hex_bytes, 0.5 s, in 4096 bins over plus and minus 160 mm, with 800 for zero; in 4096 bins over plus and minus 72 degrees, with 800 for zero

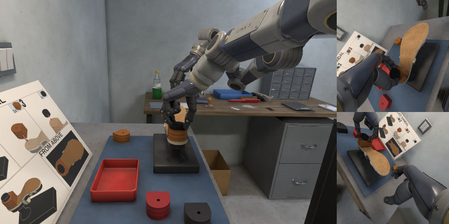R 75 173 842, 0 100 0, -84 0 -54, 69, tips 15 5 125, 24 89 125, 6 89 125, -10 40 67, -21 39 60. L 40 218 579, 1 100 0, 86 -1 -52, 29, tips 15 -25 124, 25 -69 125, 7 -70 125, -10 -43 56, -22 -41 51. Base. Camera 1252, 1 31 95, 100 -4 0

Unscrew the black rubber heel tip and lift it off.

8007FE7FF80080080047E8008008008008008008008008008008008008008008007FA7F67F88037FF1ABD8C800800800800800800800800800800800800800800800800800800
